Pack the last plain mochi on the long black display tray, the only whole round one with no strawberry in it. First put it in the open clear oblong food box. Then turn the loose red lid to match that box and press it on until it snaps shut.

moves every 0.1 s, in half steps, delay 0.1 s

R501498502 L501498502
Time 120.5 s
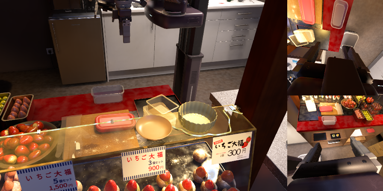C534 R442587585496559420404474486094e474490638 L478583489500600501478499598094e512476525

R501504502 L501502502
R503516503e500518500 L501514502e500518500
R503532503e501534502 L501532502e501534502
R501546502e500546500 L503546503e500546500
R503554500e493552498 L503554503e496548495
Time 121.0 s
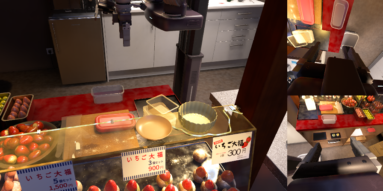C534 R442593585496559420404474486094e473497638 L478590489500600501478499598094e512483525

R503548500e496548498 L503548500e497546497
R501540502e500544500 L503542500e500544500
R503540503e501544502 L504540502e501544502
R503542503e500544500 L503540503e500544500
R501538502e503542500 L501536502e501542502
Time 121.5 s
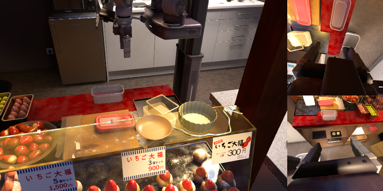C534 R442606585496559420404474486094e473509638 L478602489500600501478499598094e511494524

R501526502e507532502 L501526502e504536505
R501510502 L501510502
hold
hold
hold
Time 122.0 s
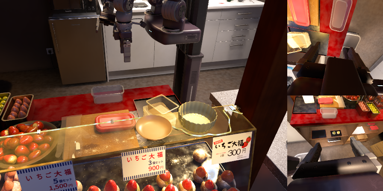C534 R442609585496559420404474486094e474513638 L478605489500600501478499598094e512499525

hold
L513502487497494503500
L527506473495486504497
L541510456494478505500
L551514442492472506496
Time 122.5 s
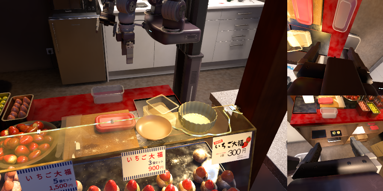C534 R442609585496559420404474486094e474513638 L482607484498600498469501595091e514499523

L558516435489468506500
L561516429488466507500
L562514428488466507500
L566514425488464507495
L566516425487464506500
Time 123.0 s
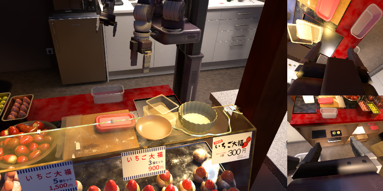C534 R442609585496559420404474486094e473513638 L497612465493599488442506581083e521502514

L567516424485464507500
L567516424488464507500
L566514425488464507496
L566516425487466506500
L569516423487464506500
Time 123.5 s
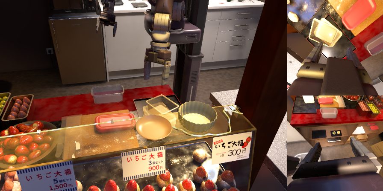C534 R442609585496559420404474486094e474513638 L514616444492597476419508558079e529508504

L569516423488464507500
L570516422486464509496
L570516422486464509500
L570516422487464506500
L572516420487464506500
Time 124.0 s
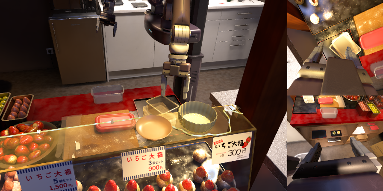C534 R442609585496559420404474486094e474513638 L531621424495593464404506529075e537517494

L569520420488466507496
L565528421488466507500
L560538422488468507500
L550554428489474506500
L534568438493480504497
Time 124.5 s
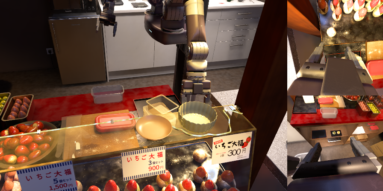C534 R442609585496559420404474486094e474513638 L547631403500590456400501501071e544534482

L519574451493486501500
L507572461
L501554473496498501500
L500534484
L499516493497498500500
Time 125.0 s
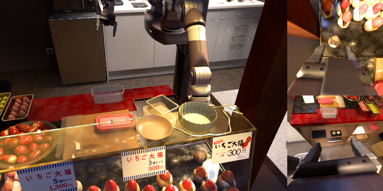C534 R442609585496559420404474486094e473513638 L550647394503589454400500494068e545553476

L499508498
hold
L501498502
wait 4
L501496504
L501494504
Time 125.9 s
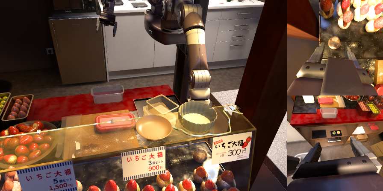C534 R442609585496559420404474486094e473513638 L550648393503588453400500493068e545554476

hold
hold
hold
L502514490500500500497
L505530481
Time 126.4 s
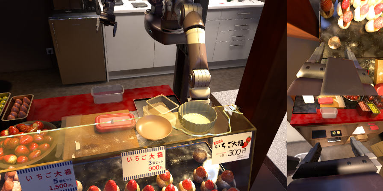C534 R442609585496559420404474486094e473513638 L550648393503588453400500493066e545556476

L507540476
L507540476500502500497
L504534486
L502526496498500501500
L500512500
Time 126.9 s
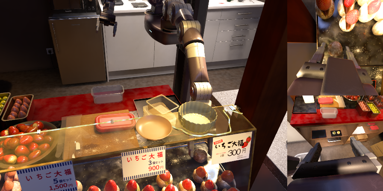C534 R442609585496559420404474486094e473513638 L551658388503589454400500494062e545572475

hold
hold
L500498503500500500497
hold
L501496502500500500497
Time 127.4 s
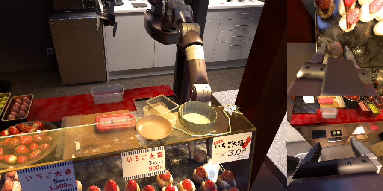C534 R442609585496559420404474486094e473513638 L551659388503588453400500494059e545573475

hold
L501498504500500500497
L501498504
L500498503500500500497
hold
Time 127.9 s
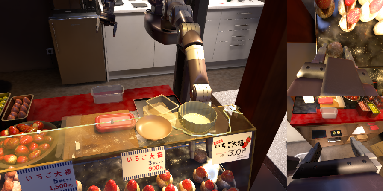C534 R442609585496559420404474486094e473513638 L551659388503588453400500494050e545573475

L500498503500500500497
hold
L503496503500500500497
hold
L500498503500500500497
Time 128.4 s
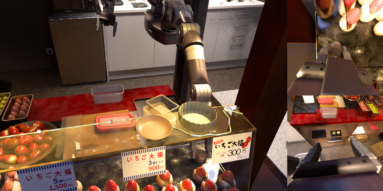C534 R442609585496559420404474486094e473513638 L551659388503589454400500494044e545573475

L500498503
hold
hold
L501482504
L499464508
L500452518
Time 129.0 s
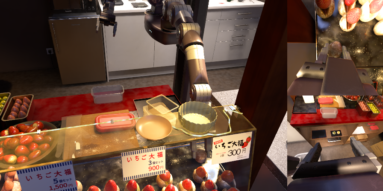C534 R442609585496559420404474486094e473513638 L551657388503589454400500494042e545568475

L499450527
L499458527
L499468521
L500484513
hold
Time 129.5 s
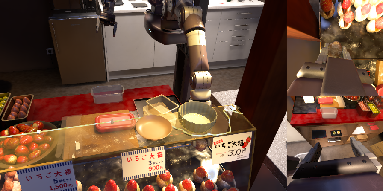C534 R442609585496559420404474486094e473513638 L550648393503588453400500494042e545555476

hold
L501496502
L501494504
L501478507
L498458510
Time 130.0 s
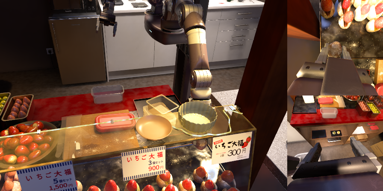C534 R442609585496559420404474486094e473513638 L550647394503589454400500494042e545553476

L494432515
L491414523
L483404532501498502500
L473404543
L455424555503498500500
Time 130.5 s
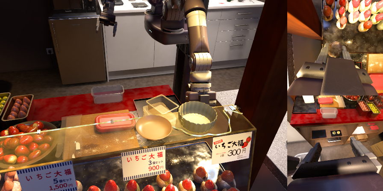C534 R442609585496559420404474486094e473513638 L548628399503588453400499493042e543532483

L435450566506498501500
L422474572506498501500
L416490574506498501500
L416500577504498502500
L414500578504498502500
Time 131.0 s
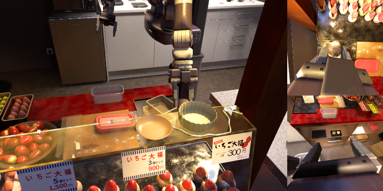C534 R442609585496559420404474486094e473513638 L530619416504590456400500491041e532519494

L414500578506498501500
L414500578507498502500
L417504579505498503500
L417506579504498502500
L417510579506498501500e454496535
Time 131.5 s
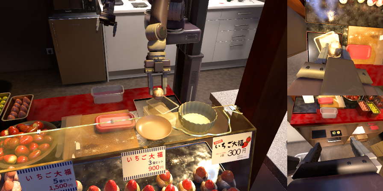C534 R442609585496559420404474486094e474513638 L508620435504591459401499489041e521515505

L417514579506498501500e453498531
L420516579504496502500e452500529
L420518579504496502500e453504531
Re502500499 L423520579504498502500e454510532
L423522579506498501500
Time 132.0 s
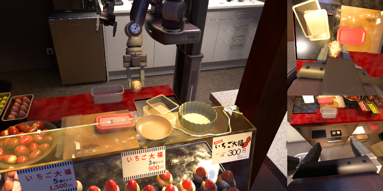C534 R442609585496559420404474486094e474513638 L487624454505592462401500486041e509516513

L421520578
L421522578504498502500
L424528578505498503500
L424532575505498503500
L431540567504498502500
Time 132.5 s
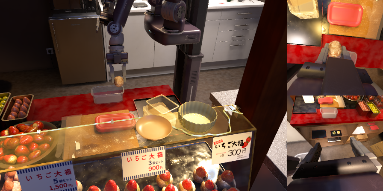C534 R442609585496559420404474486094e474513638 L467630474505594465401500484041e496521521

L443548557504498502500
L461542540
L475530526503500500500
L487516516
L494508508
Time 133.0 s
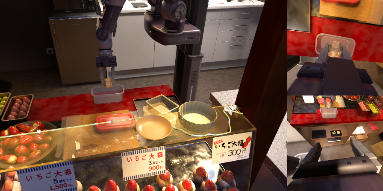C534 R442609585496559420404474486094e474513638 L455640485506594467401500483041e487529524

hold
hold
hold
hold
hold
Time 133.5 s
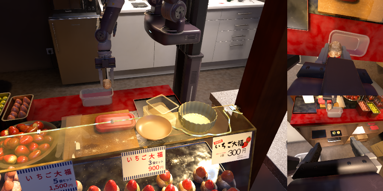C534 R442609585496559420404474486094e474513638 L455641486506594468401500483041e487529524

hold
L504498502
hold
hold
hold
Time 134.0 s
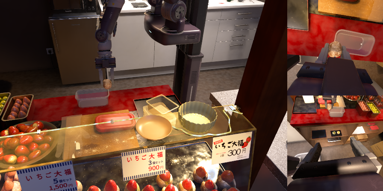C534 R442609585496559420404474486094e474513638 L455641486505595468401500483041e487529524

L484500493
L465500482
L450502474
L445504470
L445512470
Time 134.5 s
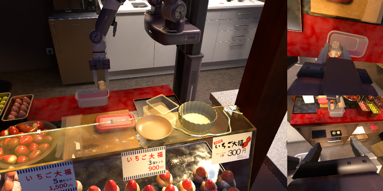C534 R442609585496559420404474486094e474513638 L446642481506595468401500483041e482534522

L452522473
L471540480
L489554486
L500558490
L502550493
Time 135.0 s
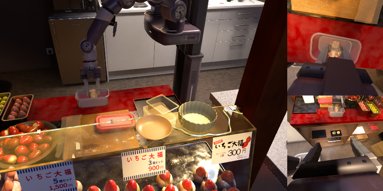C534 R442609585496559420404474486094e474513638 L438653476506595468401501483041e477548518

L503538497
L503526500498502501518
L501512502
hold
L501498502
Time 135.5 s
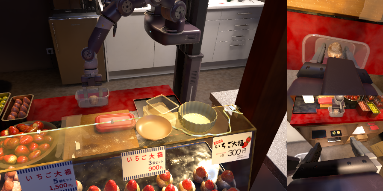C534 R442609585496559420404474486094e474513638 L438660475505594468401500484059e476553517

hold
hold
L503476503
L502450506
L504422507
L511408504500498500489
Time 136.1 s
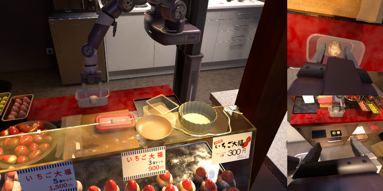C534 R442609585496559420404474486094e474513638 L439651476505594468401500484059e478546519

L534414482497498500500
L564434458496498501495
L584460439493496501500
L590482433491496502500
L592498432490496500500
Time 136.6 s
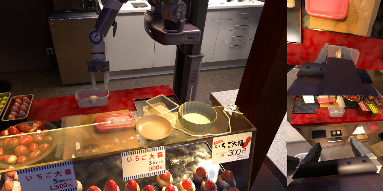C534 R442609585496559420404474486094e474513638 L454637465504593463402497482043e489532515

L592504432490496500495
L592508432493496501500
L592508432491496502500
L590512433490496500500
L584514439490496500496
